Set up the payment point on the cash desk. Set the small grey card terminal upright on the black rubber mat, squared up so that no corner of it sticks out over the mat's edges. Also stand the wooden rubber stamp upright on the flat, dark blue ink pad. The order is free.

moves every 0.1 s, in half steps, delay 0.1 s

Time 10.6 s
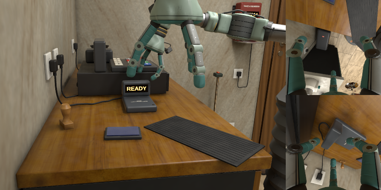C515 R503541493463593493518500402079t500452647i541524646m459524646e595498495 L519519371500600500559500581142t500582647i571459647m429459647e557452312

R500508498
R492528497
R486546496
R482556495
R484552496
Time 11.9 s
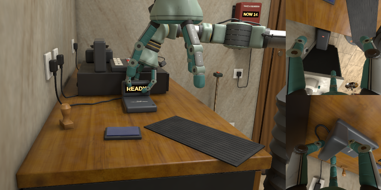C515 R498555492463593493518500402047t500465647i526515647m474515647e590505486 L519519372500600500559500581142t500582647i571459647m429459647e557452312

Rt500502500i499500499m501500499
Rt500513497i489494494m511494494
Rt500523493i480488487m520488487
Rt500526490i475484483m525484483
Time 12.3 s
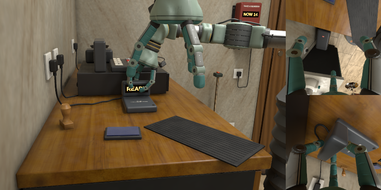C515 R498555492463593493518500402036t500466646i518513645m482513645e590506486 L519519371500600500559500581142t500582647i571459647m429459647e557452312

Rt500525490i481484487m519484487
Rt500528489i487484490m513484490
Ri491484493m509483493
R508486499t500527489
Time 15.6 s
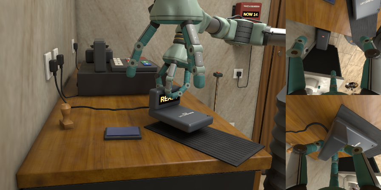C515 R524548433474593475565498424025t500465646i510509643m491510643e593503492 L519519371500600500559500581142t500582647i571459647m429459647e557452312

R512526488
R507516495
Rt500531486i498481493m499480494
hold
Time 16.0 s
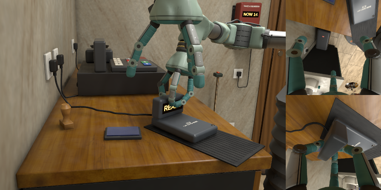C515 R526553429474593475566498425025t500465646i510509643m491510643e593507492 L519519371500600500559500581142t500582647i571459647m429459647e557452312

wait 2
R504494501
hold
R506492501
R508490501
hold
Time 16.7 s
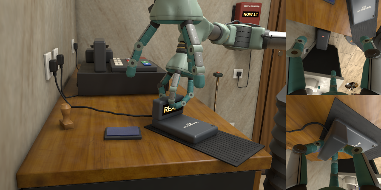C515 R526553429474593475566498425025t500465646i510509643m491510643e593507492 L519519371500600500559500581142t500582647i571459647m429459647e557452312

hold
hold
R504496501 L502498502t500499500i499501500m501501500
R504498501 L484504516501504504500t500491500i492505500m508505500
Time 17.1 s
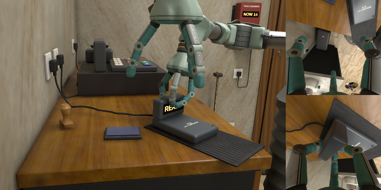C515 R526553429474593475566498425025t500465646i510509643m491510643e593507492 L519519371500600500559500581142t500582647i571459647m429459647e557452312

R504504501500500500500t500524491i497489496m501488496 L460512535503510509500t500488500i490506500m510506500
R504504501t500509498i499496499m500496499 L434522553506516513500t500489500i490505500m510505500
Rt500499500i501500500m499500500 L415530568508522517500t500492500i491505500m510505500
Rt500498500i503501500m498501500 L404534577511528522500t500494500i490505500m510505500
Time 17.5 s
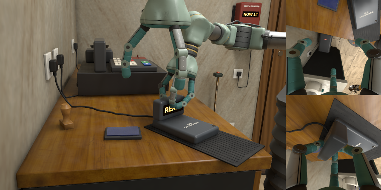C515 R526554430474593475566498425027t500464647i510510643m491511643e593507492 L510522378495600503564501577120t500568647i559466647m441466647e552453318

R504490501t500497499i504501500m497501500 L399536580512530526500t500495500i490506500m510506500
R507470505t500497499i505501500m495501500 L397536580514534528500t500495500i491506500m509506500
R513444510t500496500i512505502m487504502 L397536580514536530500t500493500i490506500m510506500
R514418512t500489501i522510503m477510503 L397536580515536533500t500492500i490506500m510506500
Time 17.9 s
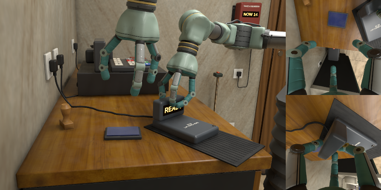C515 R526552430474593475566498425034t500460646i514512643m487512643e593506492 L495528390484598510574505567101t500563647i549472647m451472647e545456325

R517400511t500481501i527513503m472513503 L397536582515536533500t500492500i490506500m510506500
R523390507t500477500i529515502m470515502 L397536582515536533500t500492500i490506500m510506500
R533390507t500474500i528515501m472515501 L397536580516536531500t500491500i490506500m510506500
R549404507t500478500i527515500m473514500 L395538579514536530500t500491500i495502500m505503500e443566554
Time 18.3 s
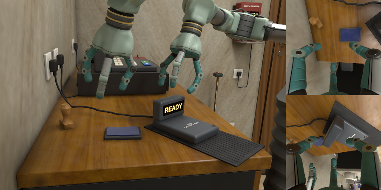C515 R529535431474593475566498425102t500434647i548528647m452528647e595494493 L476535404470593523585515550073t500551647i536480647m465480647e535464335

R560422507t500485500i522512500m478512500 L397538578514534528500t500489500i495502500m504502500e445572559
R564442507t500493500i515508499m485508499 L404540575512528526500t500488500e448574561
R558458507t500496499 L413542568509524522500t500497499i494504498m507504498
R542474504 L431542556508518517500t500491497i485509495m515509495
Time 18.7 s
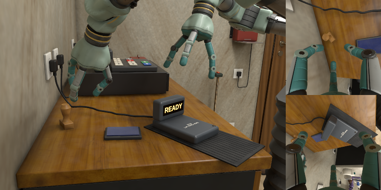C515 R538524432474593475566498425142t500419647i571541647m429541647e600488498 L460541417463587534590524536058t500539647i531482647m469482647e527474344

Rt500499500 L449542543t500497500i501500500m499500500
L470530526503506507500i504498501m495497501
hold
hold
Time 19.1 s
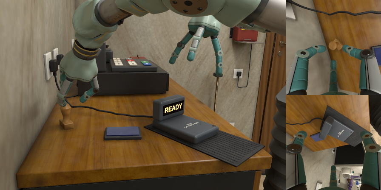C515 R541523433474593475566498425142t500418647i571541646m429541646e601487499 L453547422462584538591527532053t500536647i529483646m471483646e524480350

hold
hold
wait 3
L506496501
L508492501
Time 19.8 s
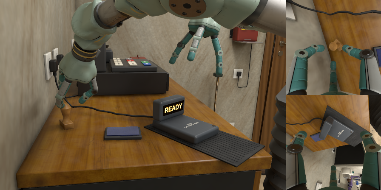C515 R541523433474593475566498425142t500418647i571541646m429541646e601487499 L453547422461584538591527532056t500536647i531482646m469482646e524480350

hold
hold
hold
hold
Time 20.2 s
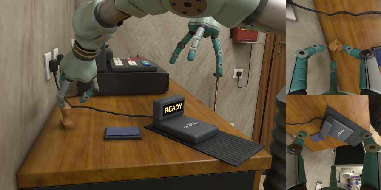C515 R541523433474593475566498425142t500418647i571541646m429541646e601487499 L453547422461584538591527532056t500536647i531482646m469482646e524480350

L495518509500496500500
L485538518502492500500
L480550523
L480546523t500495500i497502501m503502501
L485534518t500487500i490506501m510506501e489524545
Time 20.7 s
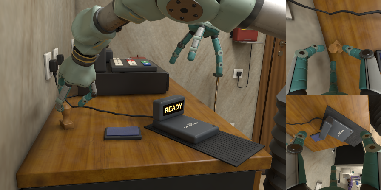C515 R541523433474593475566498425142t500418647i571541646m429541646e601487499 L450552425460584537590527535055t500536647i531482646m469482646e522484355

L492522511i490506500m510506500e494512538
L497510506t500487500i489506500m511506500
Lt500494500m511506500
Lt500494500i495503500m505503500
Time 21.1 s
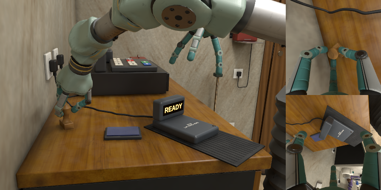C515 R541523433474593475566498425142t500418647i571541646m429541646e601487499 L448557427460584537590527535029t500521647i520489647m479488647e522485359

Lt500498499i498501499m502501499
Lt500494498i493503497m505503497
L502496500t500492496i489506495m510506495
L504480501t500490496i487508494m512507494
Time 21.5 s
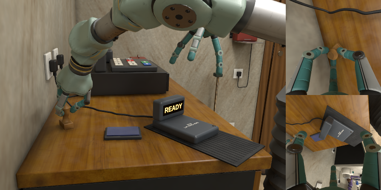C515 R541523433474593475566498425142t500418647i571541646m429541646e601487499 L448557427460584537589527535026t500519647i519489647m481489647e522485359

L504462501
L504442501
L506436499
L506450499
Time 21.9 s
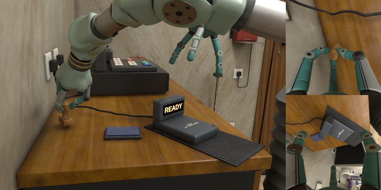C515 R541523433474593475566498425142t500418647i571541646m429541646e601487499 L448552427460584537589527536025t500519647i518490647m482489647e523482359

hold
L504486501
hold
L504494501
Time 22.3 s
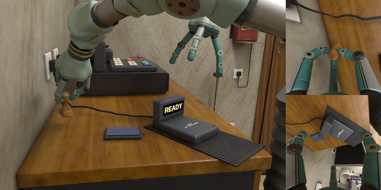C515 R541523433474593475566498425142t500418647i571541646m429541646e601487499 L448547427460584537589527536025t500519647i518490647m482490647e523480358

hold
hold
hold
L532496491500506500500
L559496483500516500500
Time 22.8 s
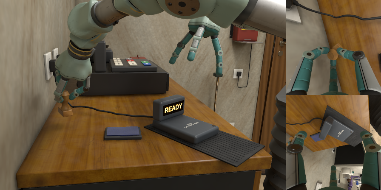C515 R541523433474593475566498425142t500418647i571541646m429541646e601487499 L449547427460584537590527535025t500519647i518490647m482489647e523480358

L589496471500528500500
L608496466500538500500
L615496462502544500500
L616496465502548500500
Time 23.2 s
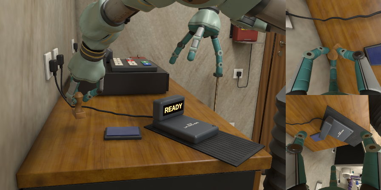C515 R541523433474593475566498425142t500418647i571541646m429541646e601487499 L461547423466584543594527522025t500519647i518490647m482490647e526476348

L614496464502548498500
L614498464500546498500
L606504467500540498500e517524424
L595512472500532498500
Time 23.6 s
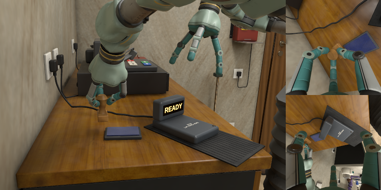C515 R541523433474593475566498425142t500418647i571541646m429541646e601487499 L481547416479583551596527495025t500519647i518490647m482490647e530477329

L574522479500522498500
L555530486
L532532491
L519528497500502500500
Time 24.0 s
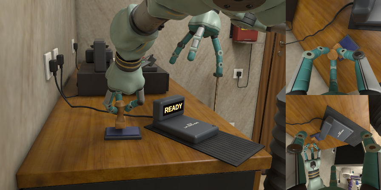C515 R541523433474593475566498425142t500418647i571541646m429541646e601487499 L490551414484583553595527487025t500519647i518490647m482490647e532479323

hold
L506506499
L504500499
hold
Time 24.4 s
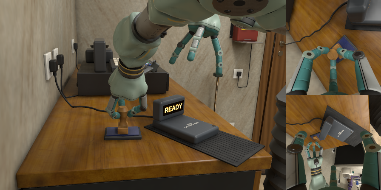C515 R541523433474593475566498425142t500418647i571541646m429541646e601487499 L492554413485583553595527486025t500519647i518490647m482489647e531481322

hold
Lt500493497i491505496m508505496
L502498500t500498499i497502499m503502499
Lt500501500i501500500m499500500
L504494499t500502500i502499500m498499500
L505478491t500503500i502498500m497498500
L509456481t500500499i499500500m499500500
